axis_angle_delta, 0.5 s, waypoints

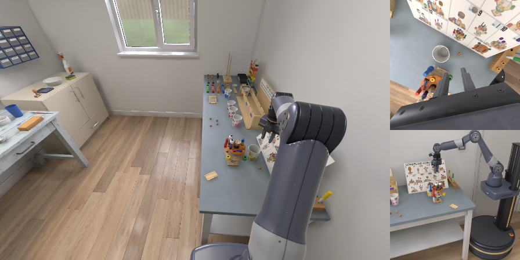R 597 -189 1001, 4 -5 -100, -72 -70 1, 30. Base. Camera 26 157 1528, 76 3 -65, 5 -100 0

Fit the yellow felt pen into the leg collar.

position: -13.0 -13.8 3.9; rotation: -0.36 -0.25 -0.90 9.4
base: 0.0 0.0 0.0
